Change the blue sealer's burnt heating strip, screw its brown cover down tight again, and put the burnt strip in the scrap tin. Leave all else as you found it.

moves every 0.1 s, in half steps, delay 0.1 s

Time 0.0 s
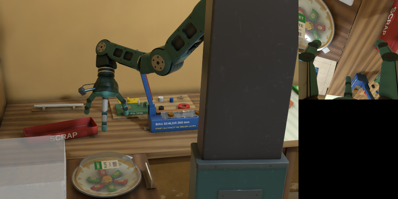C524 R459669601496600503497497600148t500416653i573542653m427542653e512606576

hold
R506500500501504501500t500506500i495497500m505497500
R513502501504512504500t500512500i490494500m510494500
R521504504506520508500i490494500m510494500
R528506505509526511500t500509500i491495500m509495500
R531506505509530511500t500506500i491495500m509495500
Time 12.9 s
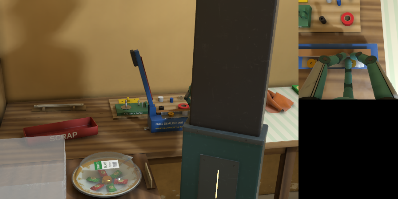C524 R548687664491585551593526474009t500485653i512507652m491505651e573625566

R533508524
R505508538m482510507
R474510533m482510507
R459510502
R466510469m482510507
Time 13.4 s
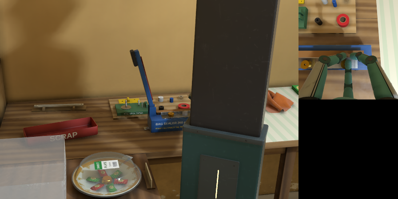C524 R552686667490585551593526473011t500485653i512507652m489506651e573625570

R494512455
R523510461
R538510492m480511507
R533510521
R505512535m480512507
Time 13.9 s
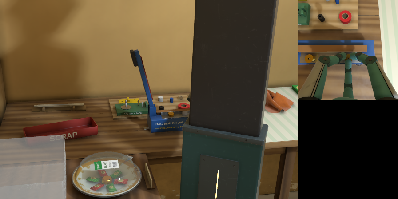C524 R552686662490585551593527474010t500485653i512507652m490506652e572624565

R476512533
R460514503m481511506
R464514471
R492514456
R522512460m480512507
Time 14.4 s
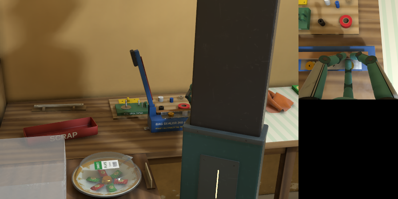C524 R549686666491585551593526473011t500485653i512507652m489507652e573625568

R538510490
R533512521m479512507
R505512535m479512507
R475512531m479512507
R459514502
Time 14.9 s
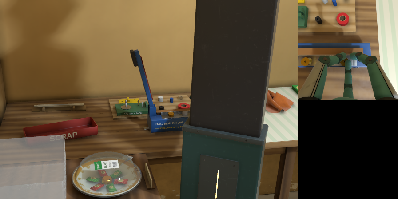C524 R554686665490585551593527474012t500485653i512507652m488507652e572625568

R464516471
R492516456
R522514460497500500500
R537512488m478513508
R533512518
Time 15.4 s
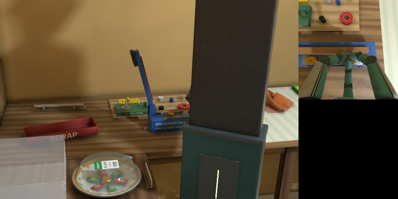C524 R550686663491585551593526473011t500485653i512507652m489506652e573624565

R505512535
R476514533m478513507
R462516502
R466516472
R492516456
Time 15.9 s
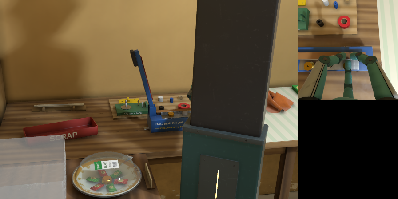C524 R550685667491585551593526473012t500485653i512507652m487507653e573625569

R521514459
R537514488
R534512519
R508514535
R476516533
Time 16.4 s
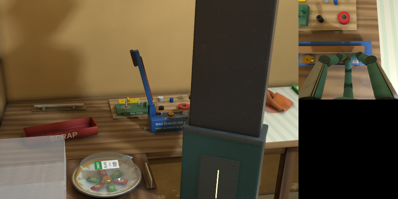C524 R553686664490585551593526473012t500485653i512507652m488507653e572625566

R460516501m478513506
R464516471
R492516456
R523514459
R537514488
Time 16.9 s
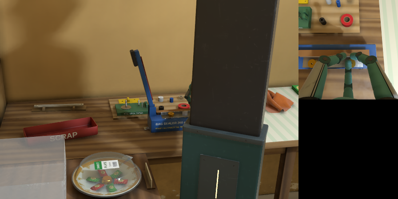C524 R548686665491585551593526473012t500485653i512507652m488507652e573625566

R533514521
R506514540
R474516536
R456518505
R463518472m481511506
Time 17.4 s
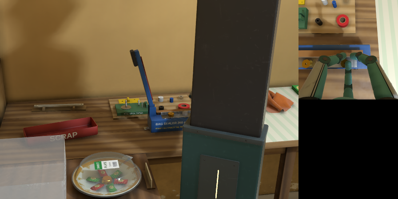C524 R552685667491585551593526473014t500485653i512507652m485509653e573625570

R492518453m481511507
R521512456
R528496485
R514480514
R480478509
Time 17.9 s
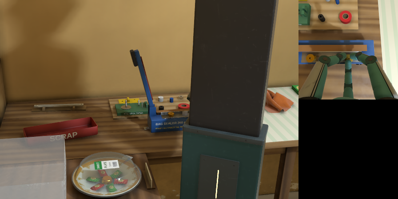C524 R551685662491586551593526473014t500485653i512507652m485509654e573624564

R450486485m489506502
R457494478m497502500
R481496488m512493496
Rm517490494
Rm516491494
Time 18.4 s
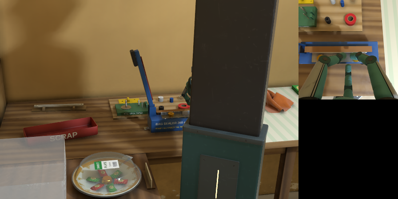C524 R545682661491586550593525473026t500485653i512507652m469518659e575624563

R501500501
hold
R477500495
R439498483
R411504477
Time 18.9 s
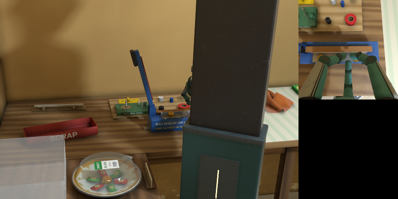C524 R543681661491586550593526473013t500485653i512507652m487508652e575624562

R404514482
R428526497
R472534515
R490530524
R478516529
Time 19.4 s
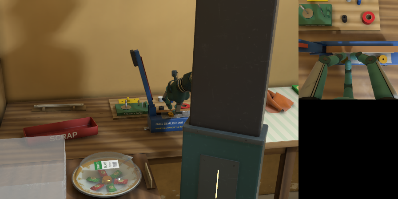C524 R525686659491586550593525473013t500485653i512507652m487508652e578625569

R463508515
R462506485m495503504
R481506465m494504504
R516504460m492505505
R539504477m490506505
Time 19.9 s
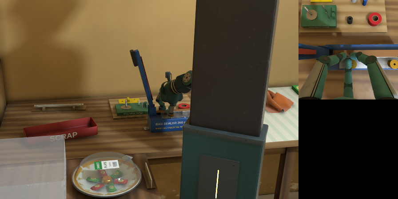C524 R518688660491586551593526473008t500485653i512507652m493504650e576625573

R541504509m489506505
R520504534m488507506
R488506538m488507506
R466508520
R463508486m488507505
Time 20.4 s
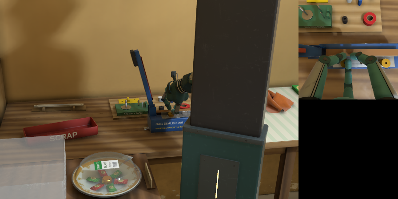C524 R523687661491586551593526473010t500485653i512507652m490506651e576625572

R482508463
R516508457m487508506
R538508475m486508506
R543508508m485509506
R522510532
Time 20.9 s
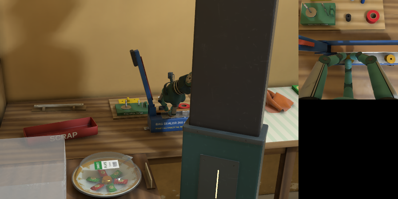C524 R521687657490585551593526473010t500485653i512507652m490506651e578625569

R488510538m485509506
R466510520
R463512486
R482512463m485508506
R514512457
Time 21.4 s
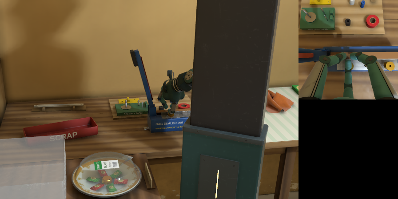C524 R519686661491586551593526473011t500485653i512507652m489506652e575625573

R536510477m483510506
R543510508
R523510531
R491512535m483510506
R469514520
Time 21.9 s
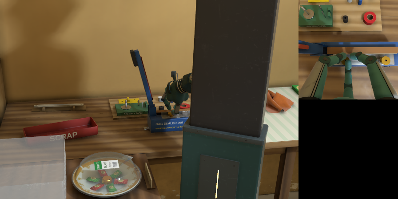C524 R524686659490586551593527473012t500485653i512507652m488507652e577625570

R462514488
R481514465
R514514457
R536512474
R544512506
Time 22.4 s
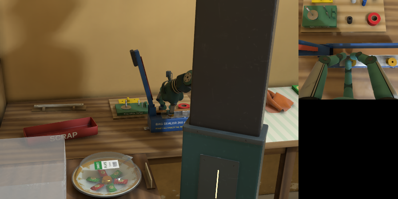C524 R519686658491585551593526473011t500485653i512507652m489507652e577625571

R524512529
R489512537m483510507
R466514520
R462514488
R481514465
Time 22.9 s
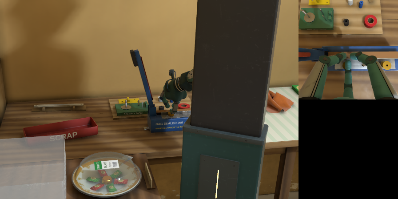C524 R521686662491586551593526473012t500485653i512507652m487507652e575625573

R514514457
R536512474
R544512506m481511506
R523512531
R491514538m481511506
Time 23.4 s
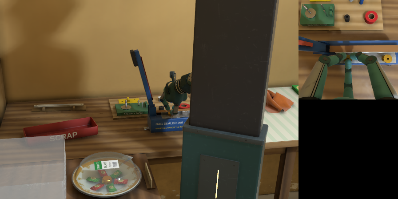C524 R523686658490585551593527473011t500485653i512507652m488507653e578625569

R469514520
R462516488
R480516464
R512514456m483510506
R536514474
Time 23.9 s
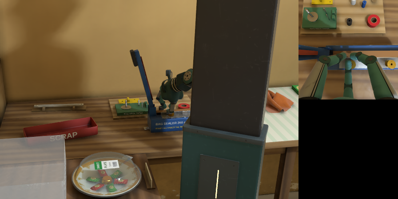C524 R518686660491585551593526473012t500485653i512507652m488507652e576625572

R544514506
R526512531
R491514538
R468514519
R460516486
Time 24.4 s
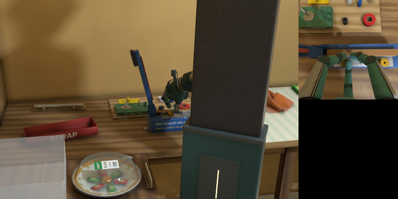C524 R524685660490585551593527473013t500485653i512507652m487508653e576625572

R480516464
R514516457
R538514475
R544514506m481511507
R525514532
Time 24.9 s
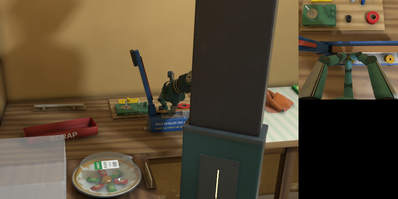C524 R521686657490585551593526473011t500485653i512507652m488507652e578625569

R491514538
R466516520
R460516486
R480514461
R515514453
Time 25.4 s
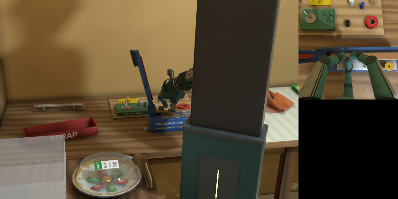C524 R519686662491585551593526473012t500485653i512507652m488507653e575625574

R536504471
R533486504
R519480524
hold
Rm496502500
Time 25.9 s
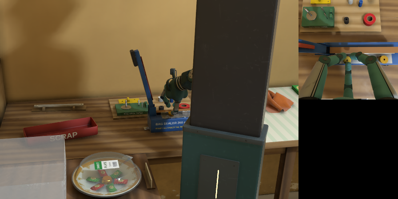C524 R523683658490586551593526473019t500485653i512507652m478513657e578625569

Rm500500499
Rm503498499
Rm505497498
R501500501t500497500i503502501m504498498
R500500500493500499500t500492500i508505501m501499497
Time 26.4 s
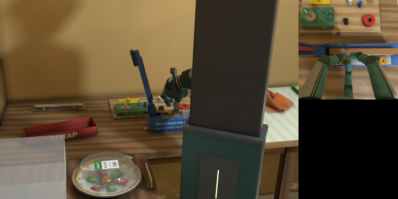C524 R523683659491586550593526473021t500485653i512507652m476514657e577625570

R499500499484500496500t500490499i509505500m499501497
R497500497476500496500m499501498
R497500497472500495500
R496500499467500493500t500499500
R499500499466500492500
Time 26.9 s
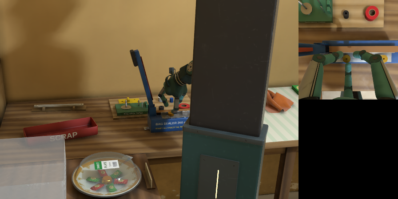C524 R523683658493593536593519470032t500475652i521512652m478512653e574625575

R499502499467500493500
R497502497469500495500
R499502499472500495500
R499504499476500496500
R497512500484500496500
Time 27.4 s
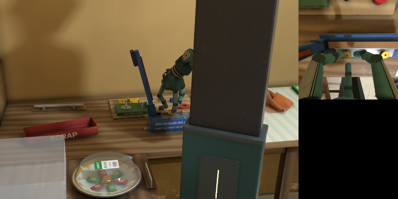C524 R522684657498599510594505467033t500475652i521512652m478512653e568625587

R497522500493500499500
R499530499497500500500
R500528500
R501518501
hold
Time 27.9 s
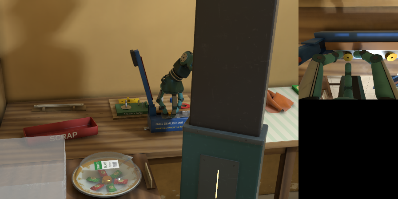C524 R522690657500600499594500466033t500475652i521512652m478512653e566624592

hold
R499500501
hold
Ri501501501
hold
R499500501
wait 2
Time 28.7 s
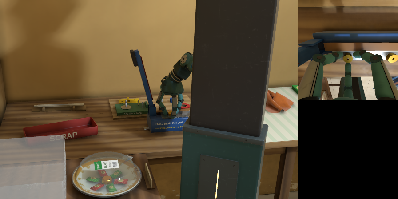C524 R522690657500600500594500466033t500475652i521512652m478512653e566624592

R499500504t500504500i496498500m505497500
hold
R499500504t500504500i496498500
Rt500504500i496498500m505497500
Rt500504500i496498500m501499499
Rt500504500i501500500
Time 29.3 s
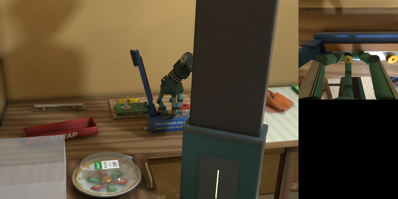C524 R522690657500600500594500466023t500480652i517510653m482510653e566624592

R499500501t500504498i494497497m508496496
R500498500t500507496i490494494m513492494
R500496500t500508496i488493494m514492494
R500494500
R500492500
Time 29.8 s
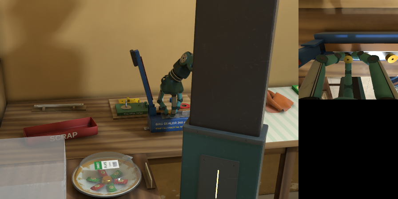C524 R521690657500600500594500466020t500482652i516509652m483510652e566624592

R500488500
R500474500
R500464497
R504468484
R507482470
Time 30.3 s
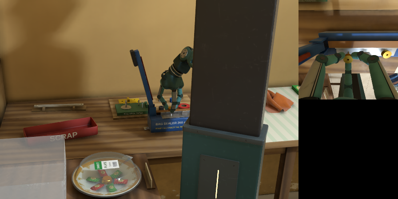C524 R521683657500600500594500466020t500481652i515509652m484509653e566624591

R508512457
R509544450
R509568448
R509578450
R508574463
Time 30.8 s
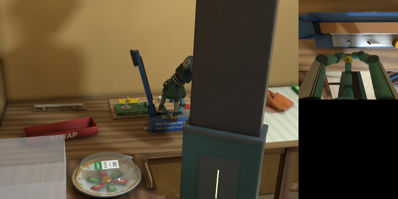C524 R524693645500600500594500466020t500481652i515509652m484509653e570625582

R505564477t500509496i488493494m514492493
R503550489t500510495i486492493m516491492
R501534496t500512494i484491491m517490490
R500516500t500510495i487493493m515492492
R500506500t500507497i489494495m512493494
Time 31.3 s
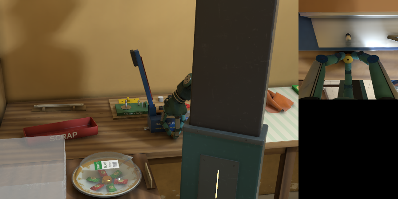C524 R525706640500600500594500466020t500482652i515509652m484509653e571625580

Rt500508496i488494494m513493493
hold
Rt500507497i490495495m510494495
Rt500502499i497498499m504498499
Rt500499500i501500500m499500500
Rt500499500i501501500m499501500
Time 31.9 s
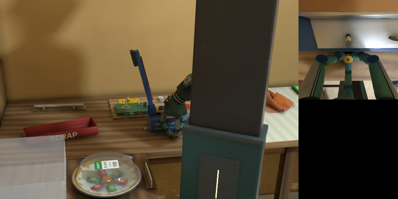C524 R525707640500600500594500466021t500481652i516509652m484509652e571625580

Rt500498500i502501500m498501500
Rt500498500i502501500m498501500
Rt500496500i503502500m496502500
Rt500498500i504502500
Rm496502501
Ri503502500m497502501
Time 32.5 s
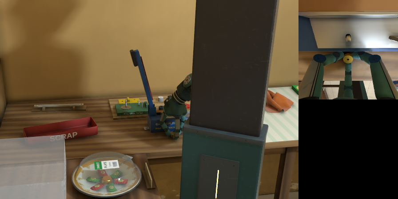C524 R525707640500600500594500466028t500477652i519511652m481511652e571625580

R500498500
R500482500
R503464503i500500501
R517452514t500499500
R533446526m501500500
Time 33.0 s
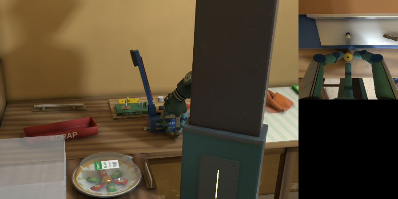C524 R525703640500600500594500466032t500477652i522512652m478513653e572625579

R550440540
R560438550t500499501
R566438556
R566446556
R562464554
